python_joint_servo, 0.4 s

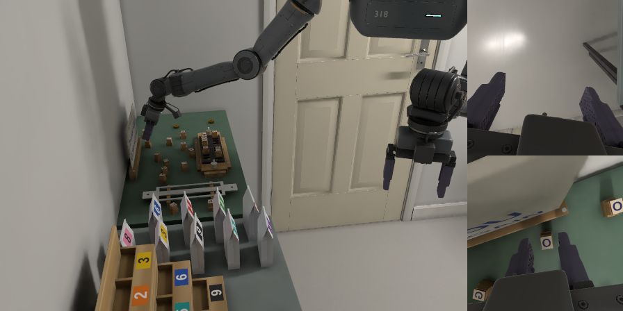R joints 4 34 97 43 -1 -56 -22, 62 -877 58, 10 -36 -93, -96 -27 0, 33. L joints 34 -14 -17 78 -3 -114 25, 565 29 291, 0 0 -100, 0 -100 0, 94. Torso joints 670. Base. Camera 1365 -97 773, -83 -27 -48, -30 95 -2
right.servo_j([0.075, 0.587, 1.685, 0.747, -0.015, -0.972, -0.383])
right.gripper.move(0.033)
left.servo_j([0.595, -0.240, -0.296, 1.361, -0.060, -1.998, 0.432])
left.gripper.move(0.094)
torso.move(0.670)
base.move(0.000, 0.000, 0.000)

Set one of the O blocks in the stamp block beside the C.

right.servo_j([0.066, 0.614, 1.693, 0.659, -0.019, -0.911, -0.383])
